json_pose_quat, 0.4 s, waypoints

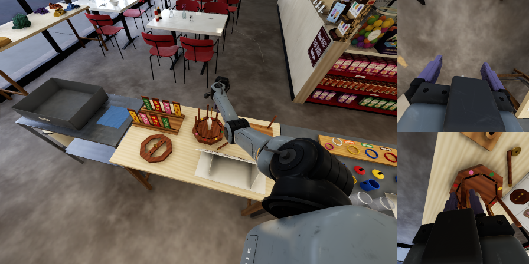R 358 -765 165, 0 0 -100, -71 70 0, 32. L 277 168 169, 18 0 -98, 0 -100 0, 94. Base. Head -66 55. Camera 190 -66 901, 24 -52 -82, -91 -41 0
{"right": {"position": [0.358, -0.765, 0.165], "rotation": [0.001, 0.387, -0.922, 0.001], "gripper": 0.032}, "left": {"position": [0.277, 0.168, 0.169], "rotation": [0.001, -0.996, -0.001, -0.092], "gripper": 0.094}, "base": [0.000, 0.000, 0.000], "head": [-1.149, 0.958]}

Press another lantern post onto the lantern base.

{"right": {"position": [0.356, -0.766, 0.203]}}
